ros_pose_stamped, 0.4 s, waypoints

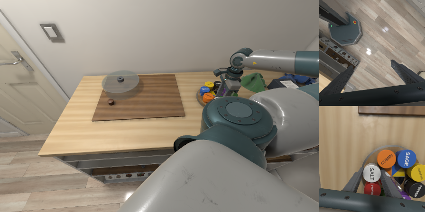R 145 -659 61, 0 0 -100, 60 -80 -1, 56. L 379 423 273, 0 0 -100, 0 100 0, 128. Base. Head -51 49. Camera 101 -61 573, 42 -51 -75, -77 -64 0
right_pose: {position: {x: 0.1449, y: -0.6595, z: 0.0612}, orientation: {x: -0.950, y: -0.314, z: 0.001, w: 0.002}}
right_gripper: {position: 0.0564}
left_pose: {position: {x: 0.3785, y: 0.4225, z: 0.2726}, orientation: {x: 0.001, y: -1.000, z: 0.000, w: 0.001}}
left_gripper: {position: 0.1280}
base: {forward: 0.0000, left: 0.0000, turn_left: 0.000}
head: {pan: -0.881, tilt: 0.848}

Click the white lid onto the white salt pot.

right_pose: {position: {x: 0.1448, y: -0.6581, z: 0.0483}, orientation: {x: -0.950, y: -0.313, z: 0.001, w: -0.001}}
right_gripper: {position: 0.0463}
left_pose: {position: {x: 0.3779, y: 0.4241, z: 0.2721}, orientation: {x: 0.001, y: -1.000, z: 0.000, w: 0.000}}
